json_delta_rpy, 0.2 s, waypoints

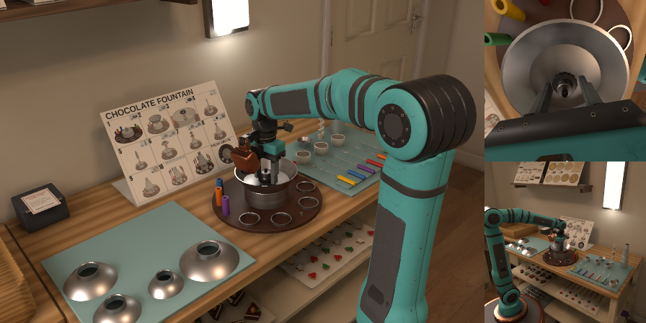R 508 -225 85, 0 0 -100, -100 8 0, 52. Camera -136 676 729, 56 -69 -47, -79 -61 -5

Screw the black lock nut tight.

{"arm": {"position": {"x": 0.2, "y": 0.5, "z": 0.7}, "rotation": {"roll": 0.0, "pitch": 0.0, "yaw": 0.1}, "grip": 0.31}}
